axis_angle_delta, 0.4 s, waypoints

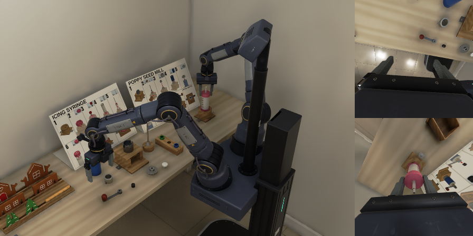R 455 -365 961, 0 0 -100, 78 63 0, 48. L 400 501 1042, 0 0 -100, 0 -100 0, 110. Base. Camera -676 1398 2322, 49 -64 -59, -80 -60 1

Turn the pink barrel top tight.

right position: 0.0 0.0 -0.1; rotation: -0.01 0.01 -1.00 6.7; gripper: 3.8
left position: 0.0 0.0 0.0; rotation: 0.16 -0.99 -0.02 0.1
base: 0.0 0.0 0.0
